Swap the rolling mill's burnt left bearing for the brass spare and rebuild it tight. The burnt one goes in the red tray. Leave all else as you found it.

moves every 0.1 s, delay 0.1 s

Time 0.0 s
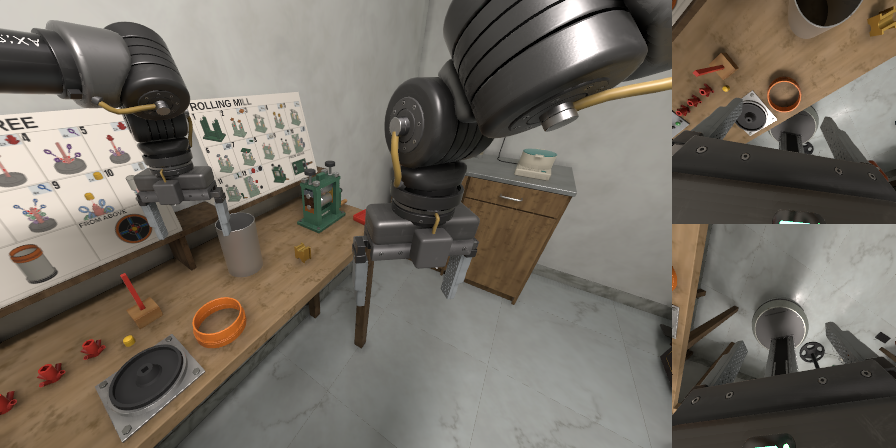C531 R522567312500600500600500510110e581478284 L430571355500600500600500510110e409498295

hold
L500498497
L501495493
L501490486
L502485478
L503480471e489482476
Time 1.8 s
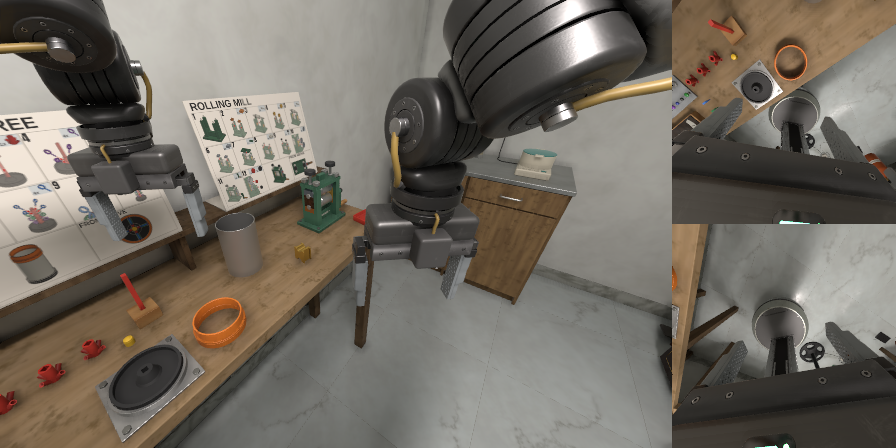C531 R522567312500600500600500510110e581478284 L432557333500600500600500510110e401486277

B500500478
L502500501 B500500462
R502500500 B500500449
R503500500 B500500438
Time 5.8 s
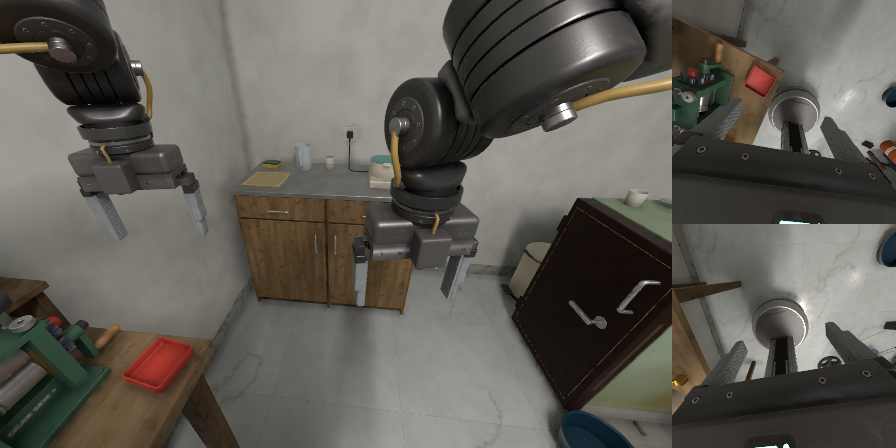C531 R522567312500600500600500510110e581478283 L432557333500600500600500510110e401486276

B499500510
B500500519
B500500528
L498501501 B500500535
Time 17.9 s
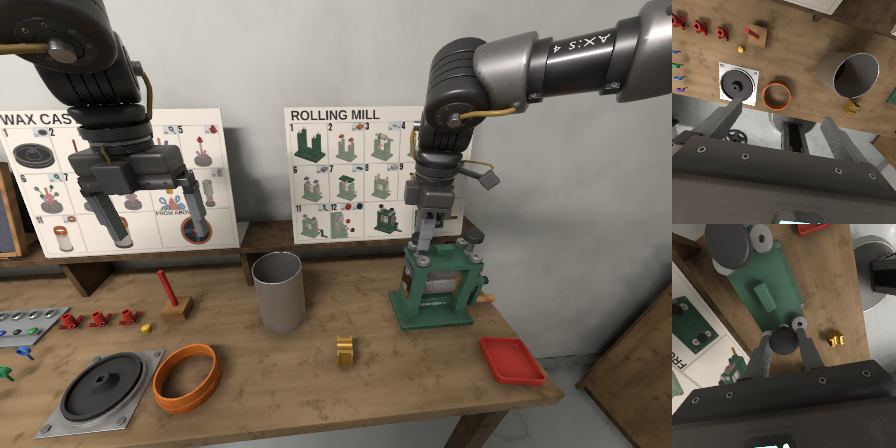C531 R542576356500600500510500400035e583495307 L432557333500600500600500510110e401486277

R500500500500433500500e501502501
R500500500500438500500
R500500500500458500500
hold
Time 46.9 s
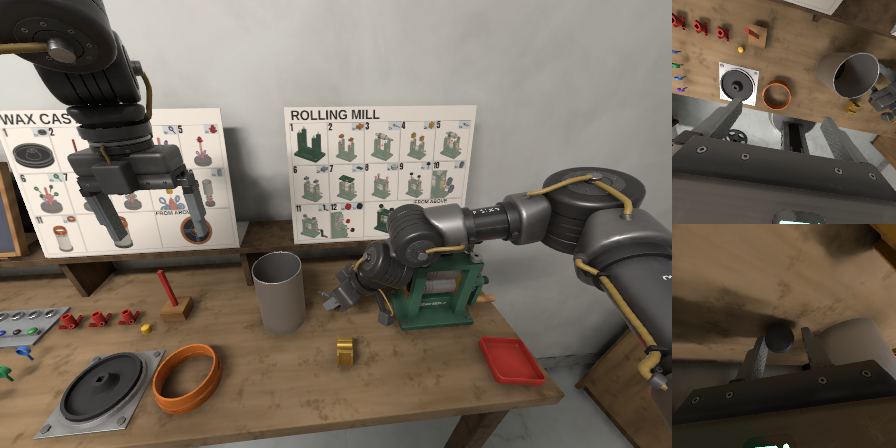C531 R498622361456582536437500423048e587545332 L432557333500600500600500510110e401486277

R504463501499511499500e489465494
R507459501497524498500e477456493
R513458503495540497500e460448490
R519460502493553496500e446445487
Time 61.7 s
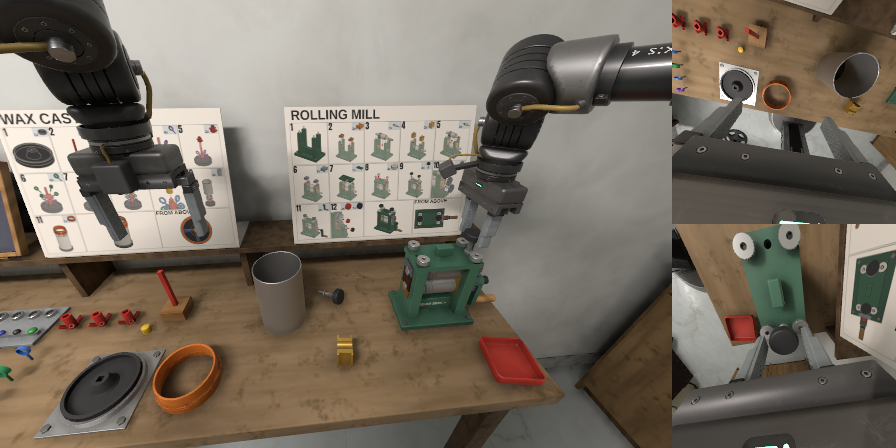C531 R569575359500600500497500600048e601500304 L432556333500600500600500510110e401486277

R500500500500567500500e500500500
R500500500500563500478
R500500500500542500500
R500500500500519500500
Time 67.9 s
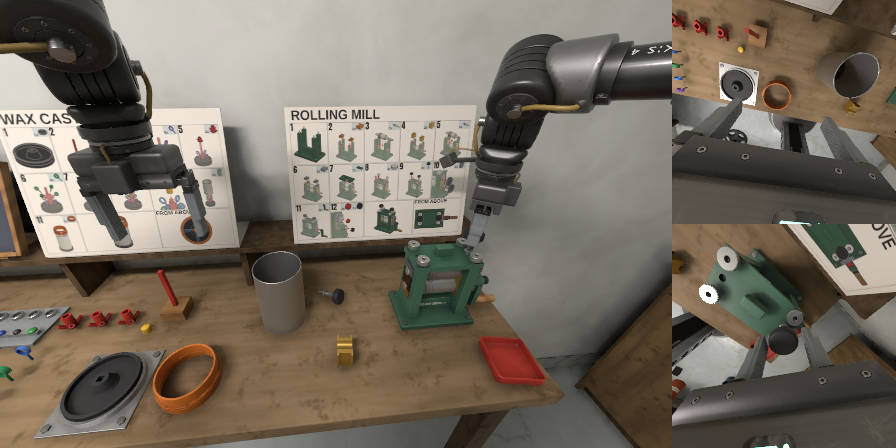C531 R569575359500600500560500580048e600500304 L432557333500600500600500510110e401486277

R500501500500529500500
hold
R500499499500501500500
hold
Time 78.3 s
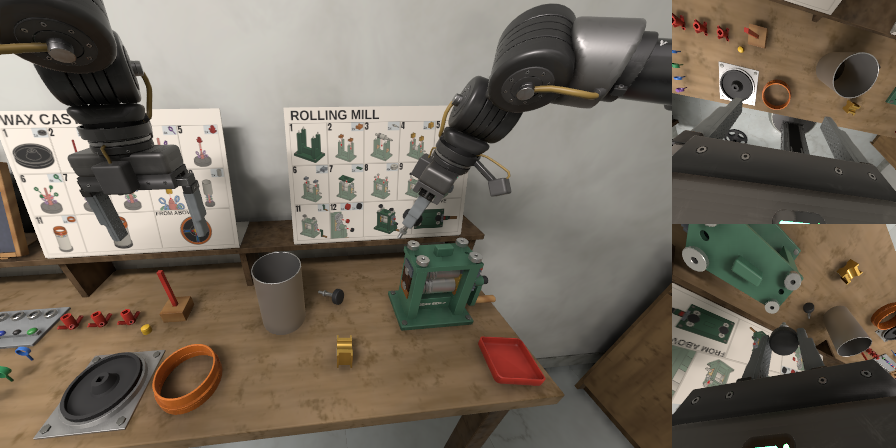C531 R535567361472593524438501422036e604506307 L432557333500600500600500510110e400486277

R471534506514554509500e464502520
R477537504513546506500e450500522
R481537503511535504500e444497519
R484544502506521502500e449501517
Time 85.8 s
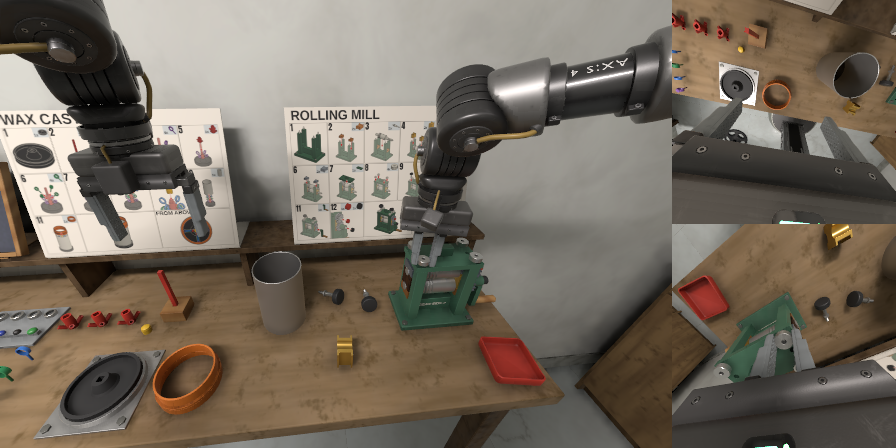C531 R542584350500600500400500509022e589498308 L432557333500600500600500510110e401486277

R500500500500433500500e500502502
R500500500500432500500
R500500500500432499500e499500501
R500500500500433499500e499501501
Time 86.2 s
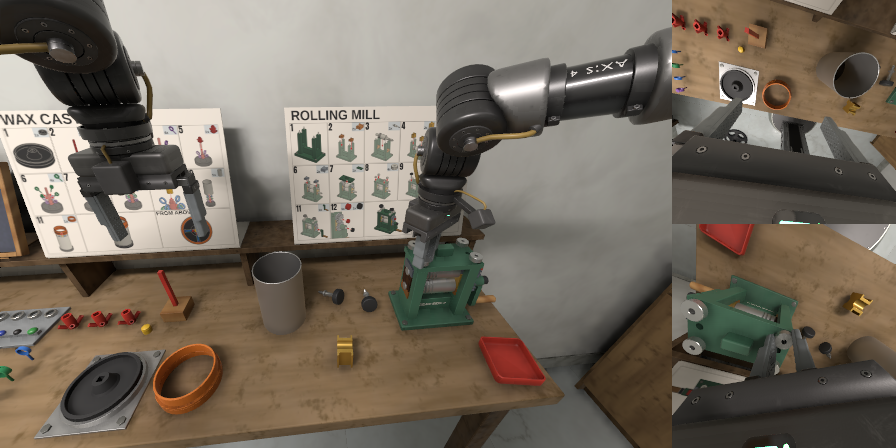C531 R542584350500600500431500428022e589499309 L432557333500600500600500510110e401486277

R500500500500433500500
R500500500500433500500e500501500
R500500500500433500500
R500500500500433500500
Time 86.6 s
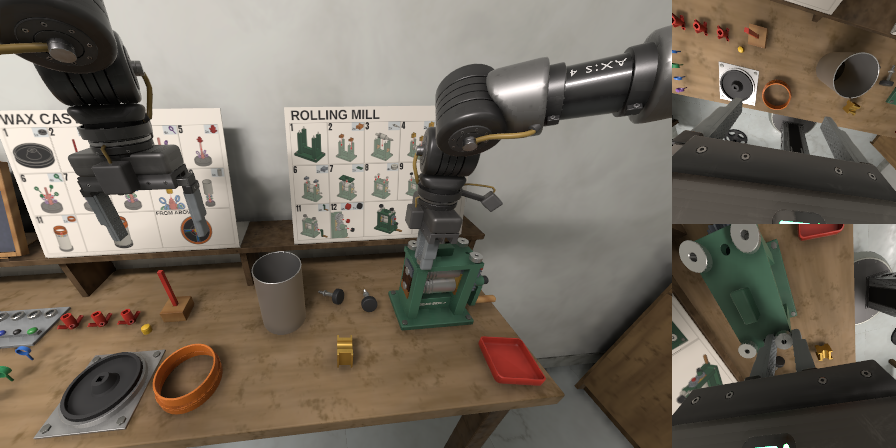C531 R542584350500600500514500401022e589499308 L432557333500600500600500510110e401486277

R500500500500433500500
R500500500500437500500
R500500500500458500500
R500500500500481500500
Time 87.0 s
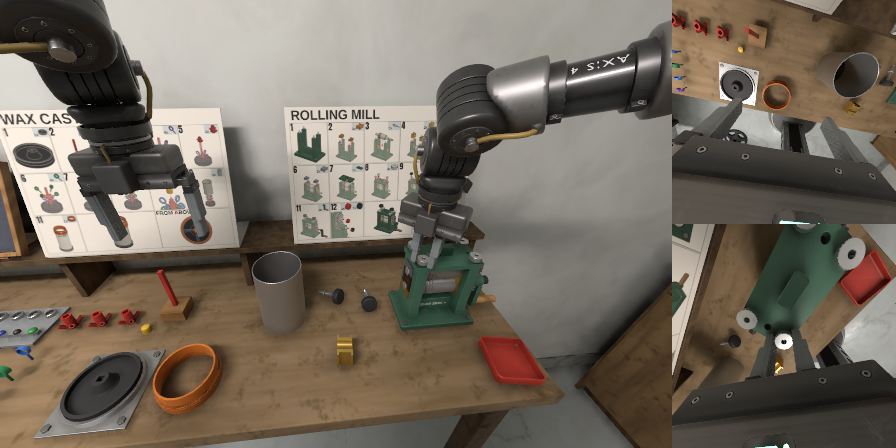C531 R542584350500600500585500447022e588497307 L432556333500600500600500510110e401486277

hold
hold
R500500500500500500511
hold
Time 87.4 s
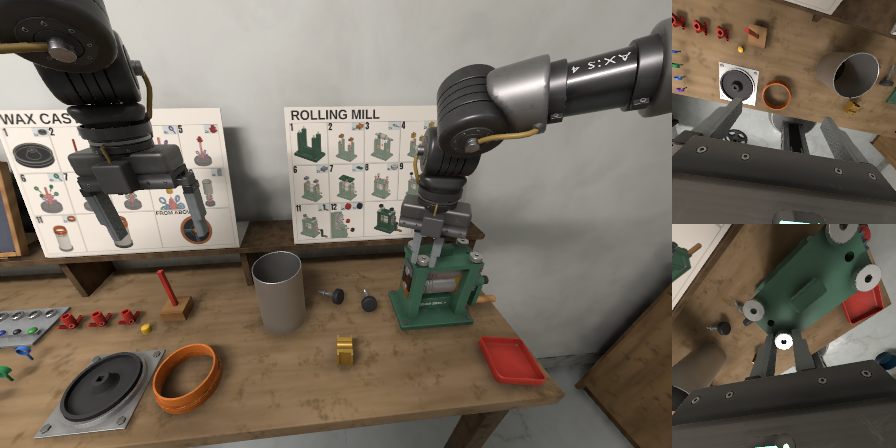C531 R542584349500600500593500462022e587496307 L432556333500600500600500510110e401486277

hold
hold
R500499500500504500500
R500499500500525500500
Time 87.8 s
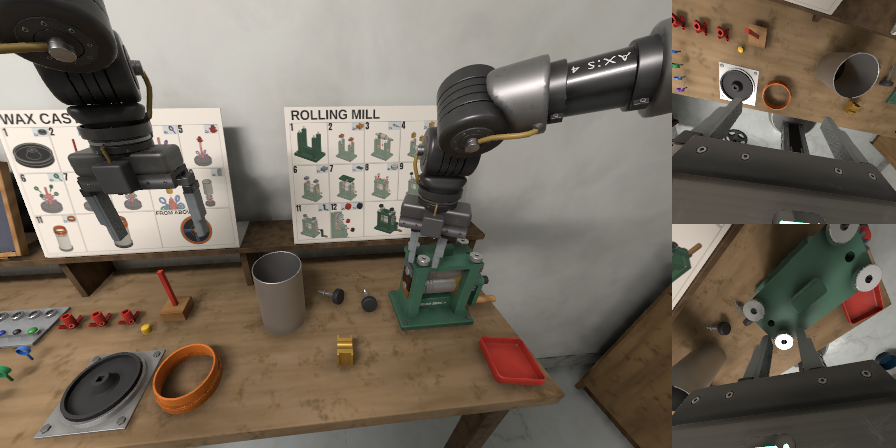C531 R542584349500600500592500461033e587496307 L432556333500600500600500510110e401486277

R500500500500548500500
R500501500500563500500
R500500500500567500500
R500500500500567500500e504507505
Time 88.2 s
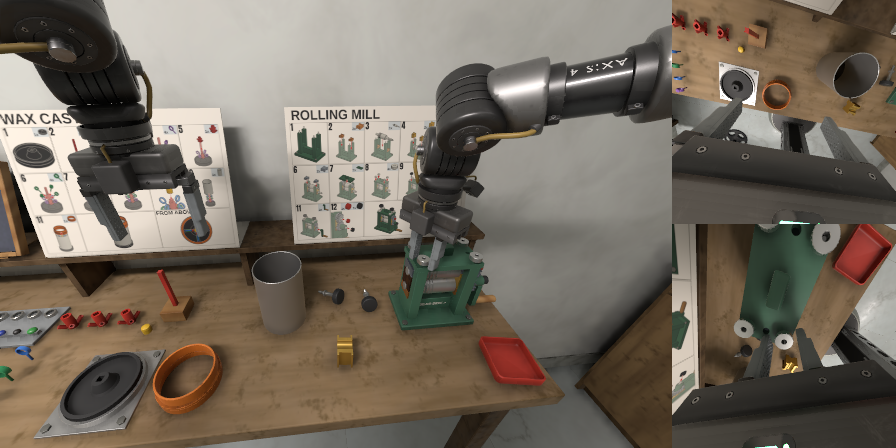C531 R542584350500600500552500415033e589498308 L432557333500600500600500510110e401486277

R500500500500567500500
R500500500500567500500
R500500500500566500500
R500500500500566500500e500500500
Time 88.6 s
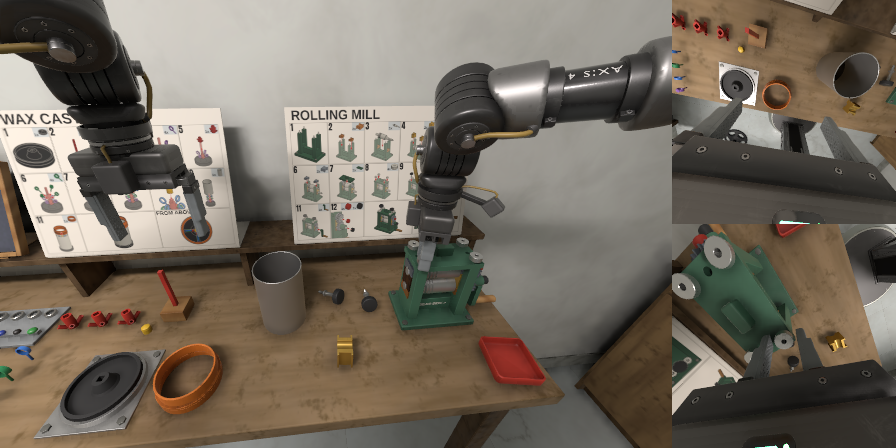C531 R542584350500600500466500406033e591502311 L432557333500600500600500510110e401486277

R500500500500568500500
R500499499500567500500e500499500
R500500499500567500500e499498499
R500500500500566500500
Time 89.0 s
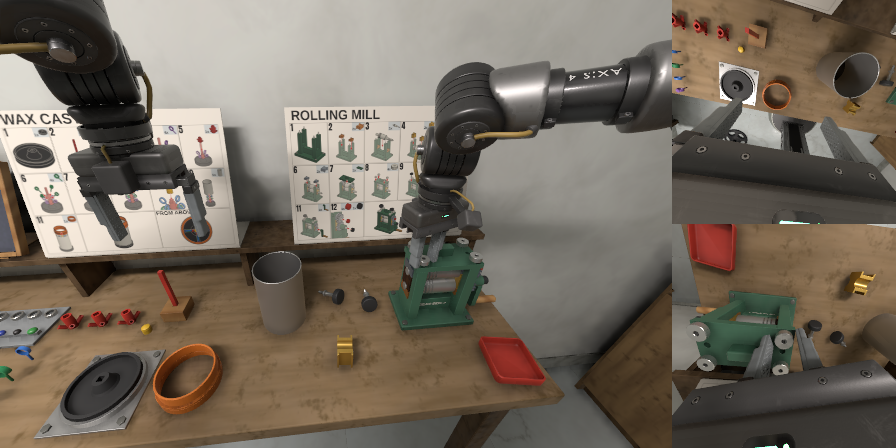C531 R543584350500600500405500468033e591503311 L432557333500600500600500510110e401486277

R500500500500567499500e499501501
R500500500500567500500e499499499
R500500500500568500500
R500500499500567500500e499498499
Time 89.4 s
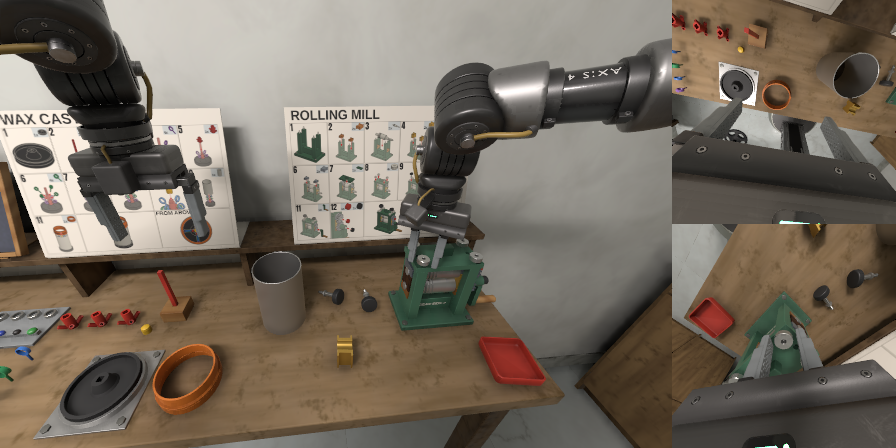C531 R542584350500600500416500555033e591502311 L432557333500600500600500510110e401486277

R500499500500567500500e499498500
R500500500500567500500
R500500500500567500500e499500500
R500500500500566500500
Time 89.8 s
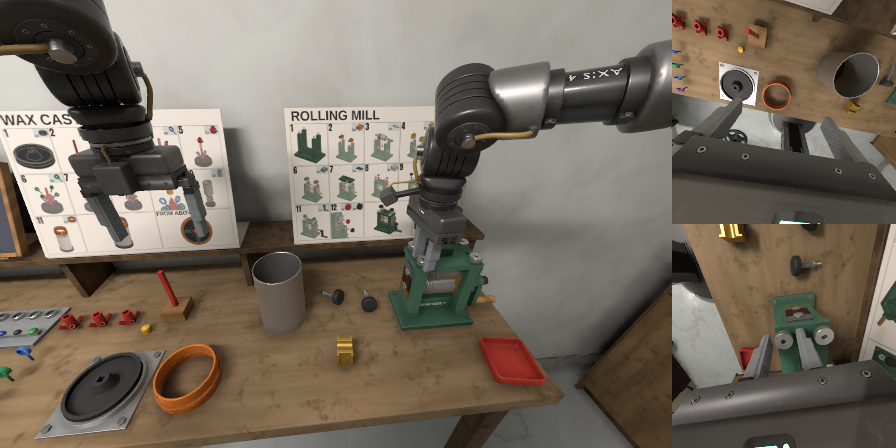C531 R542584350500600500491500600033e591503311 L432557333500600500600500510110e401486277

R500499500500563500478e499500500
R500500499500542500500
R500500500500519500500
hold
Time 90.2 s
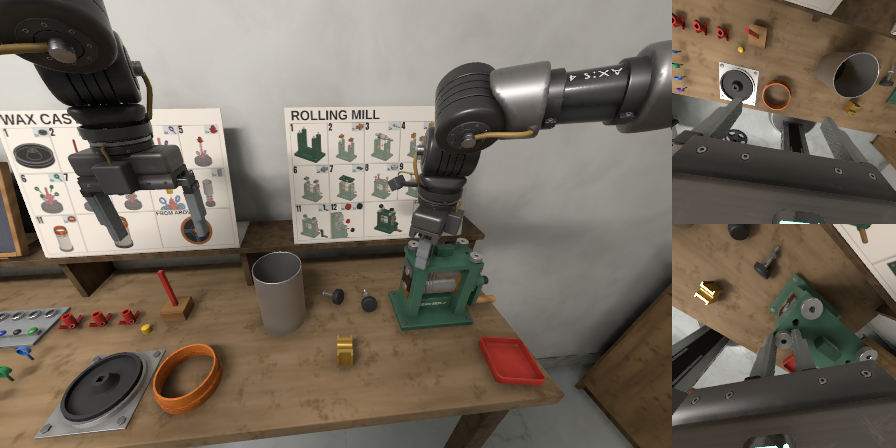C531 R542584350500600500557500582022e591503311 L432557333500600500600500510110e401486277

R500500500500496500500
R500500500500475500500
R500500500500451500500
R500500500500437500500e495492495
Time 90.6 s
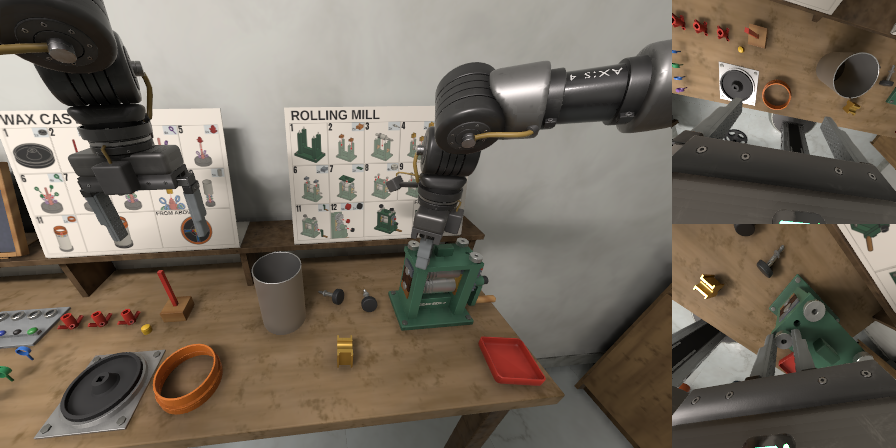C531 R542584350500600500541500591022e591503311 L432557333500600500600500510110e401486277

R500500500500434500500
R500500500500434500500
R500500500500433500500e494491494
R500500500500433500500e497496498
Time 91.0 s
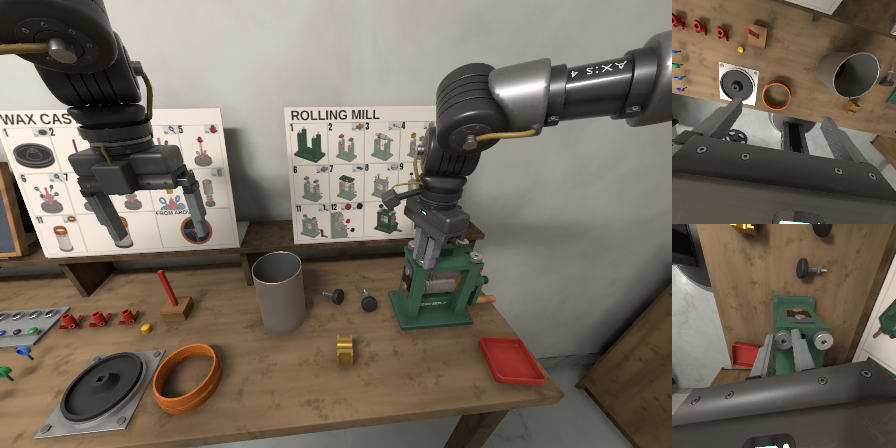C531 R542584350500600500455500589022e590500309 L432557333500600500600500510110e401486277

R500500500500432500500
R500500500500433500500e499500500
R500500500500434500500e499500500
R500500500500433500500
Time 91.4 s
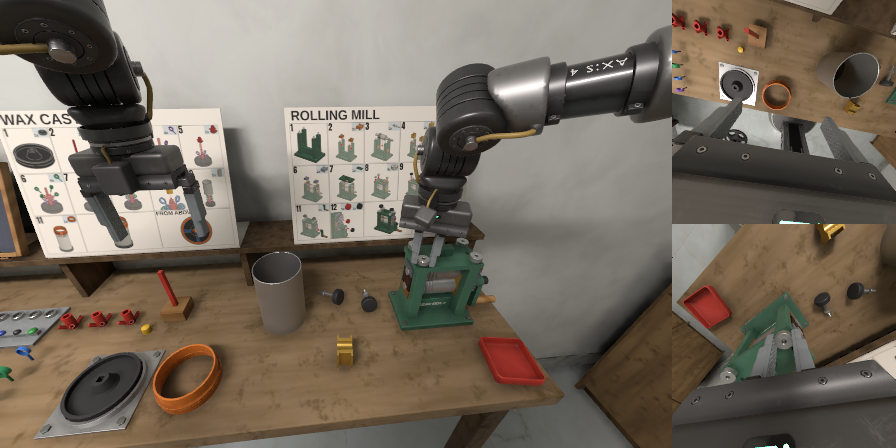C531 R542583350500600500402500520022e589498308 L432557333500600500600500510110e401486277

R500500500500433500500e500501501
R500500500500433500500
R500500500500434500500e501502502
R500500500500433500500
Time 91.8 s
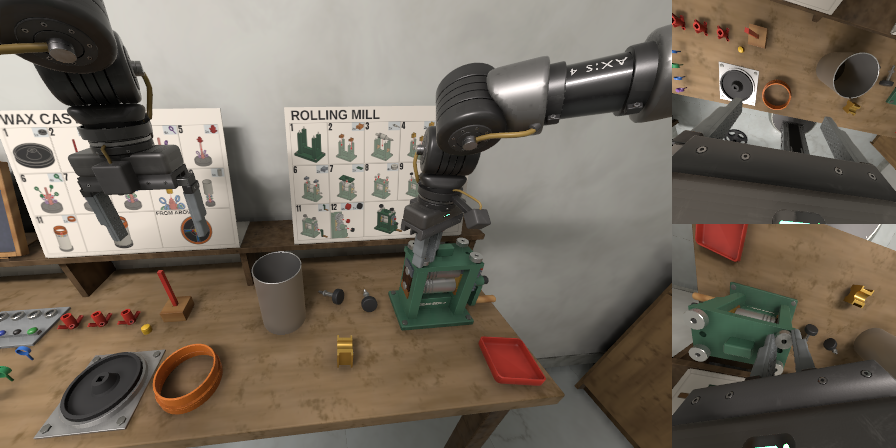C531 R542583349500600500423500436022e589498308 L432557333500600500600500510110e401486277

R500500500500433500500
R500500500500434500500e501502501
R500500500500433500500
R500500500500433500500e502502501
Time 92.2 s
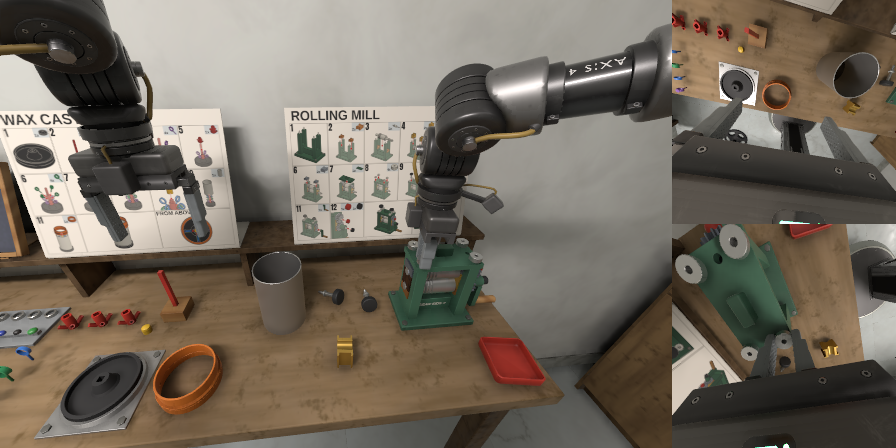C531 R542583350500600500502500400022e588498308 L432557333500600500600500510110e401486277

R500500500500433500500e501501501
R500500500500433500500
R500500500499437500500
R500500500500458500500
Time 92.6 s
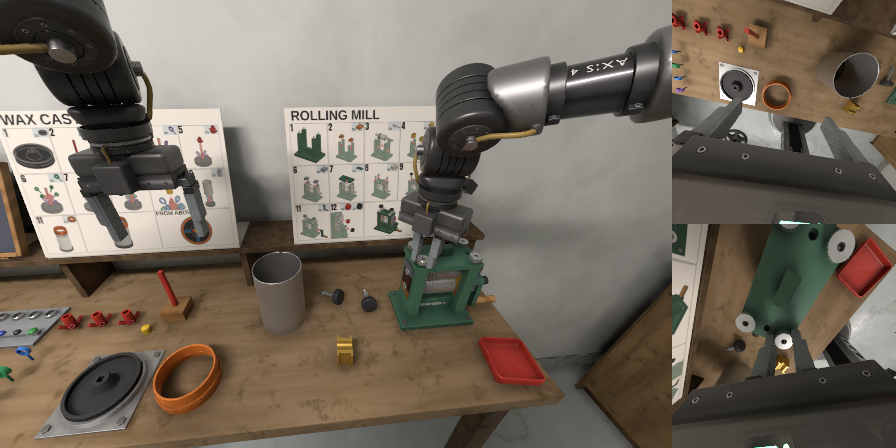C531 R542583350500600500579500439022e589499308 L432557333500600500600500510110e401486277

R500500500500481500500
hold
hold
hold
R500500500500500500512
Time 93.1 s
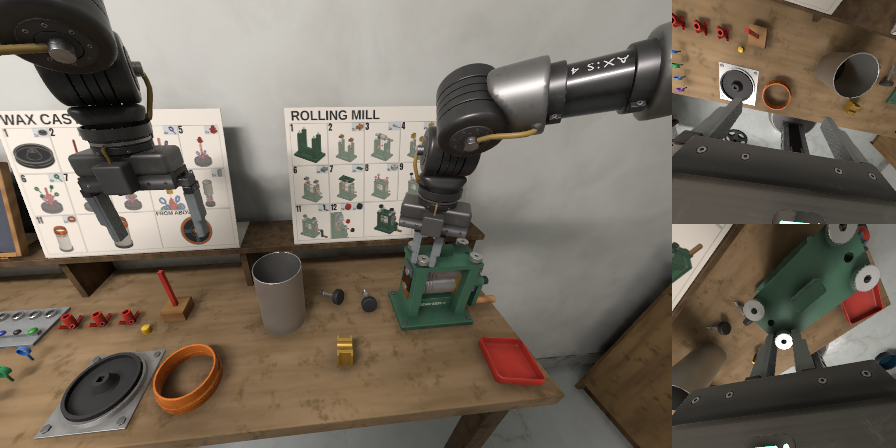C531 R542583350500600500593500462022e588497307 L432557333500600500600500510110e401486277

hold
hold
hold
R500500500500514500500
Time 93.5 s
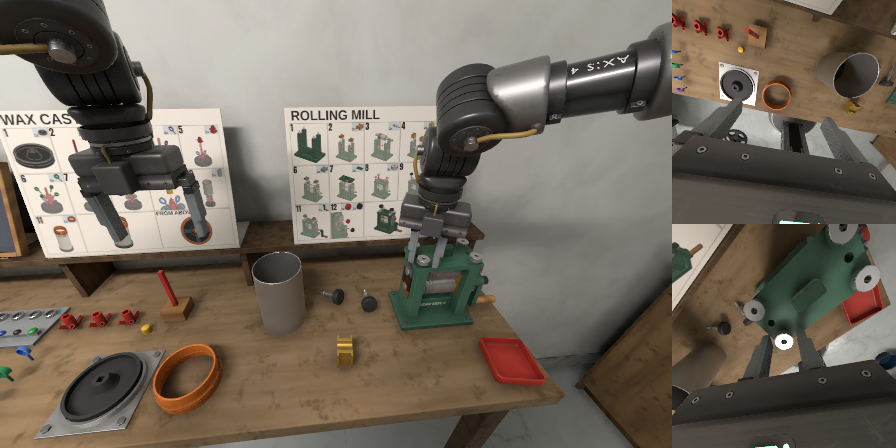C531 R542584350500600500593500463034e588497307 L432557333500600500600500510110e401486277

R500500500500538500500
R500500500500557500500
R500500500500565500500e504508505
R500500500500567500500
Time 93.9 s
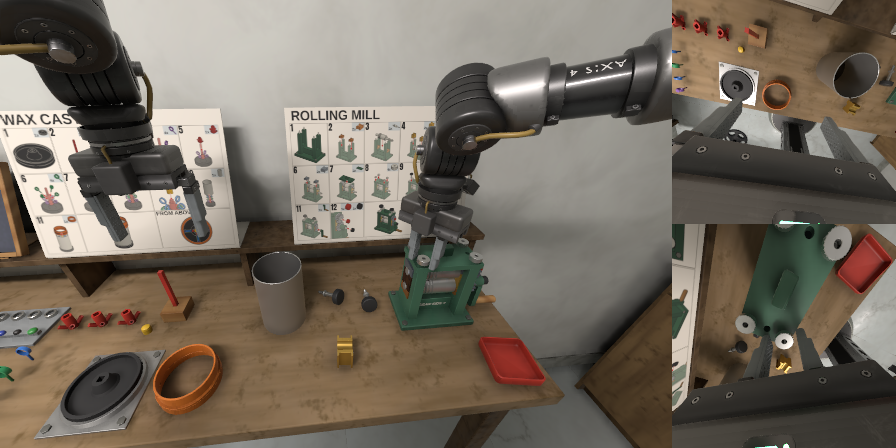C531 R542584350500600500561500421034e589499309 L432557333500600500600500510110e401486277

R500500500500567500500
R500500500500567500500
R500500500500567500500e501500500
R500500500500567500500
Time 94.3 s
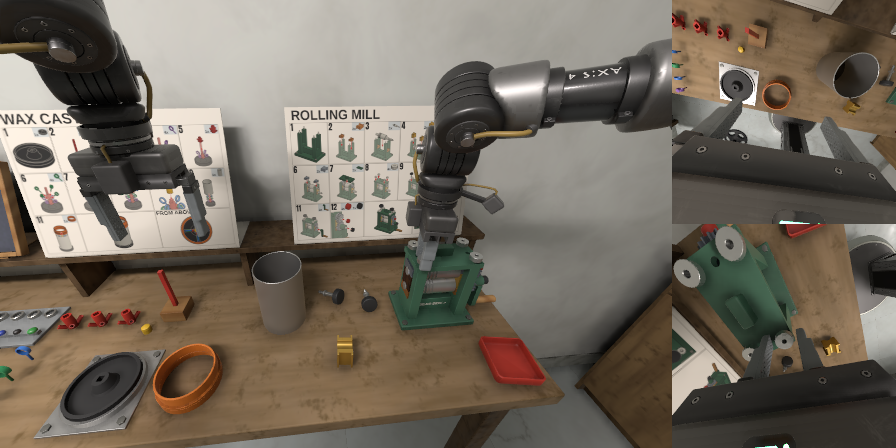C531 R542583350500600500476500403034e591503311 L432557333500600500600500510110e401486277

R500500499500567500500e500499500
R500500499500567500500e500498499
R500500500500567500500
R500500500500566499500e500501501
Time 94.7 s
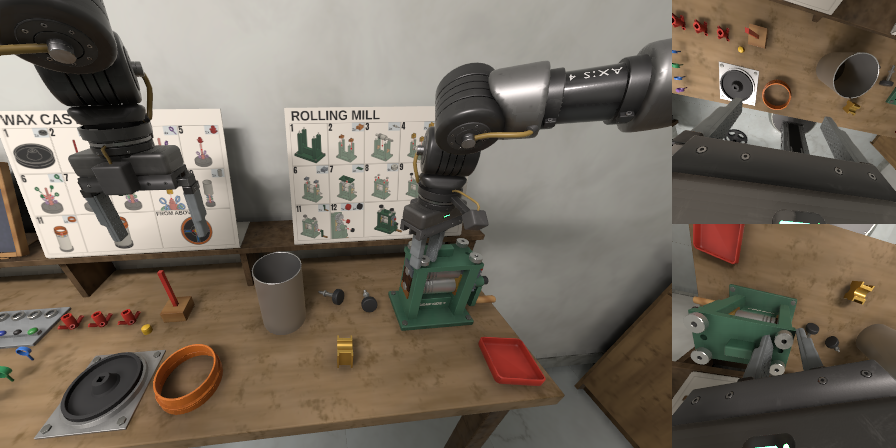C531 R542584350500600500409500458034e591502311 L432557333500600500600500510110e401486277

R500500500500567500500e499499499
R500500500500567500500
R500500499500567500500e499498498
R500500500500567500500e499499499
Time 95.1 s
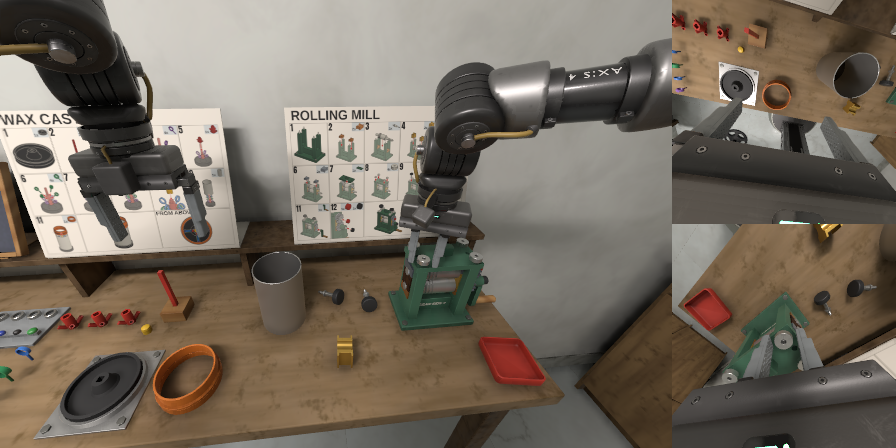C531 R542584350500600500411500545034e591502311 L432557333500600500600500510110e401486277

R500500500500567499500
R500499500500568500500e500500500
R500500500500567500500e500499499
R500500499500567500500
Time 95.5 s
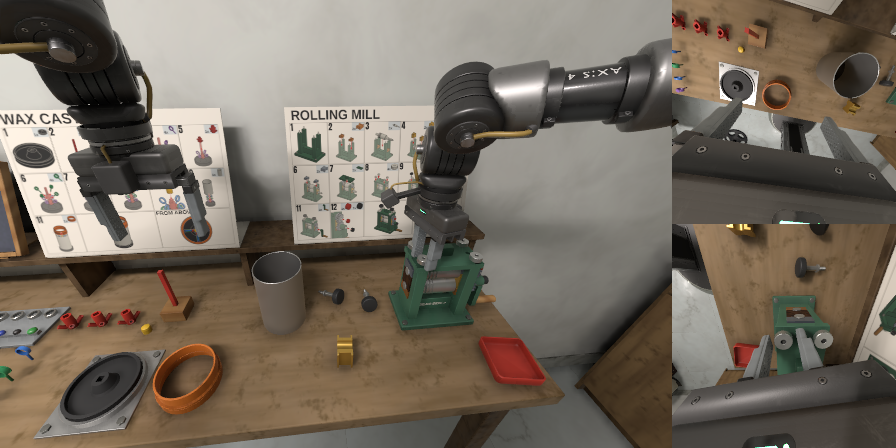C531 R542583350500600500480500598034e591503311 L432557333500600500600500510110e401486277

R500500499500567500500e499499500
R500500500500554500478
R500500500500530500500
hold
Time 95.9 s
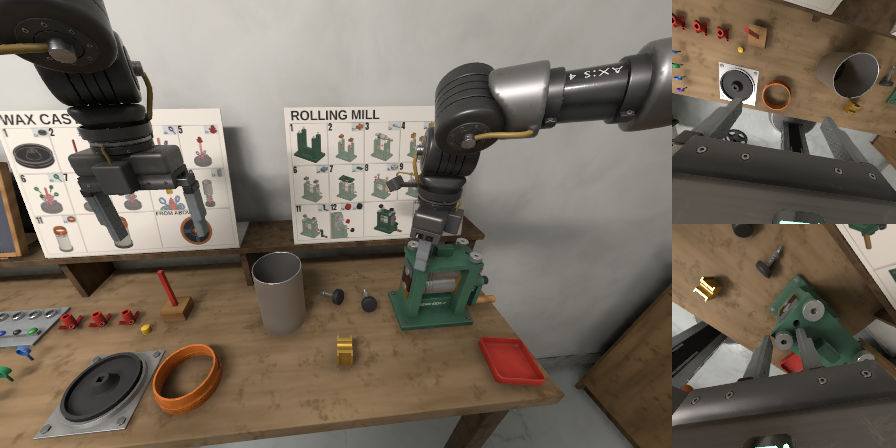C531 R542584350500600500555500583030e591502311 L432557333500600500600500510110e401486277

hold
hold
hold
R500499500500486500500
R500499500500463500500e496493495
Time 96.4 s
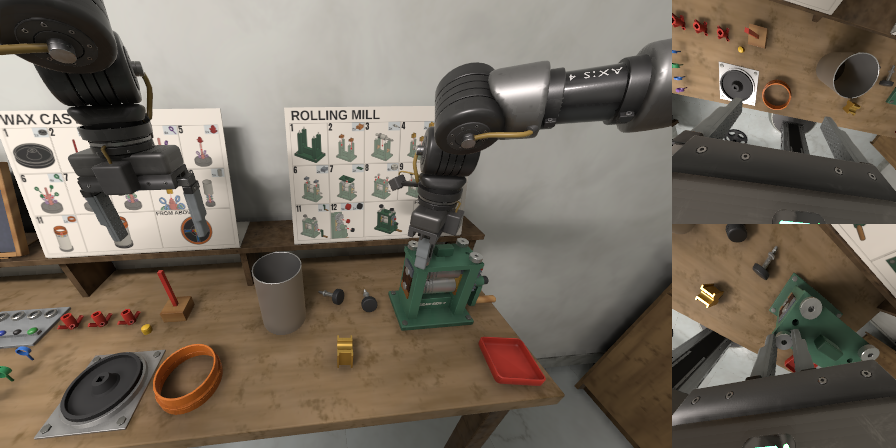C531 R542584350500600500557500582021e591502311 L432557333500600500600500510110e401486277

R500499500500443500500
R500499500500435500500
R501499500500433500500e495490494
R501499500500432500500e497495497
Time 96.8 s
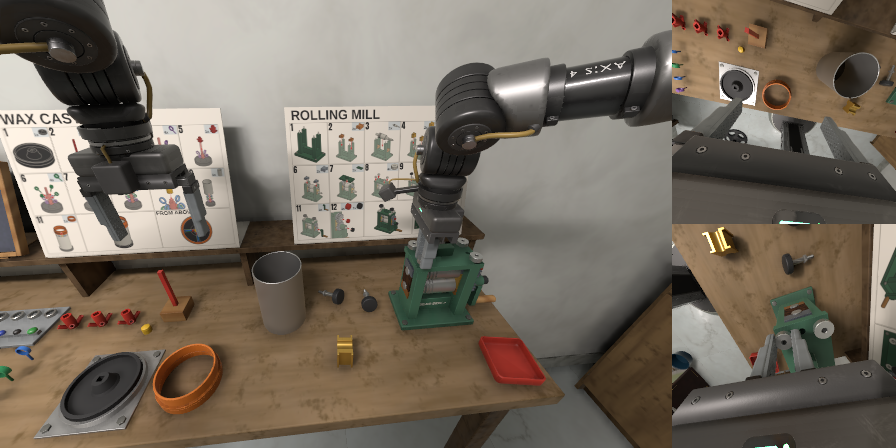C531 R542584350500600500476500597021e589499309 L432557333500600500600500510110e401486277

R501499500500433500500
R500499500500434500500e499500500
R500499500500434500500e499500501
R500499500500433500500
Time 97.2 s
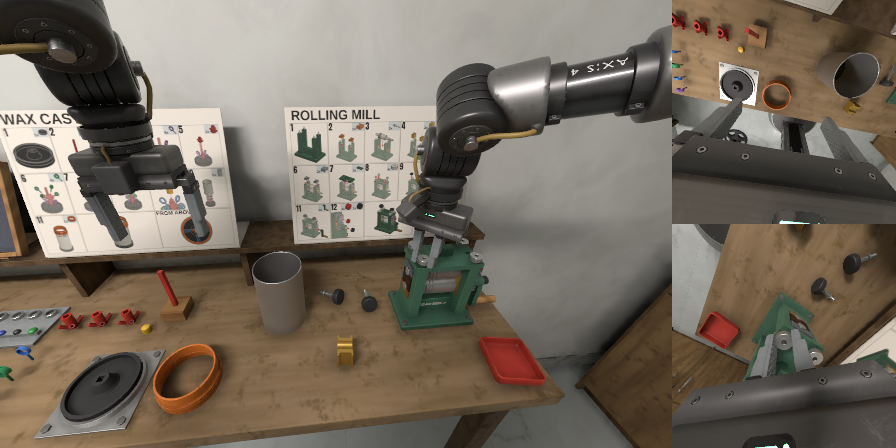C531 R542584349500600500414500552021e589498308 L432557333500600500600500510110e401486277

R500499501500433500500e500501500
R500499501500433500500
R500499501500433500500
R500499500500433500500e500500501
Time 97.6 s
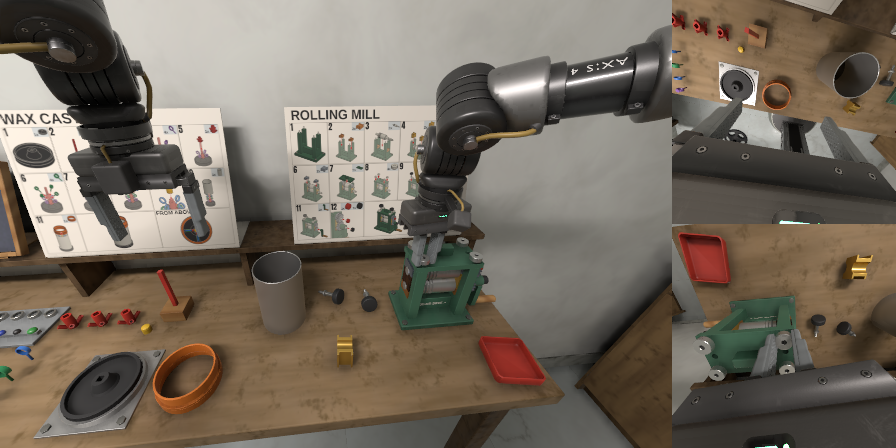C531 R542583349500600500406500465021e589499308 L432556333500600500600500510110e401486277

R499499501500433500500 L499500500
R499499501500433500500e501503503
R499499501500433500500
R499499500500433500500e500500500
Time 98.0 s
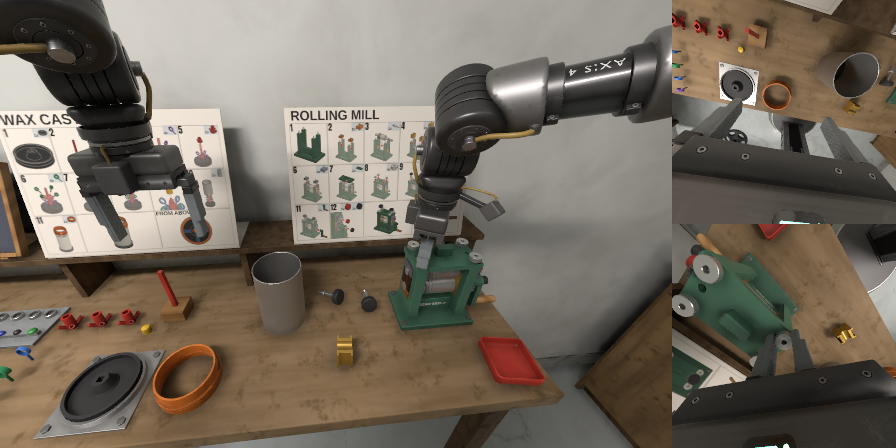C531 R542584350500600500469500405021e589499309 L432557333500600500600500510110e400486277

R499499500500433500500e500500500
R499499500500433500500
R499499500500434500500
R499499500500434500500
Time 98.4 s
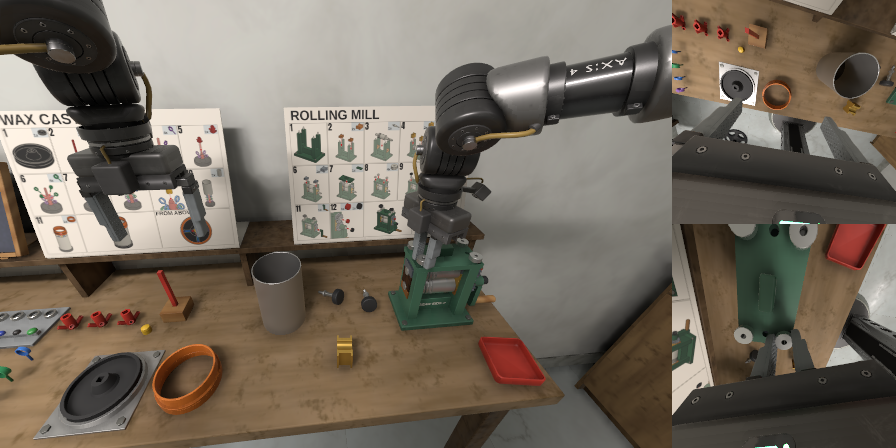C531 R542583350500600500556500417021e589499308 L432557333500600500600500510110e400486277

R499499500500447500500
R499499500500469500500
hold
R500499500 L500500500
